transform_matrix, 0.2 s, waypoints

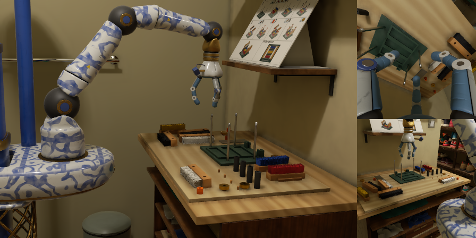R 581 61 210, -1 0 -100, -11 99 0, 70, tips 0 -46 147, 36 21 147, -36 21 147. Base. Camera 73 -1382 445, 26 95 -20, 97 -26 3
matrix: -0.994 -0.113 -0.009 0.581 -0.113 0.994 -0.004 0.061 0.009 -0.003 -1.000 0.210; gripper: 0.070; thumb: 0.000 -0.046 0.147; index: 0.036 0.021 0.147; middle: -0.036 0.021 0.147
base: 0.000 0.000 0.000

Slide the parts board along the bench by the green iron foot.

matrix: -0.993 -0.122 0.001 0.594 -0.122 0.993 0.003 0.075 -0.002 0.003 -1.000 0.207; gripper: 0.060; thumb: 0.000 -0.041 0.147; index: 0.031 0.018 0.147; middle: -0.031 0.018 0.147
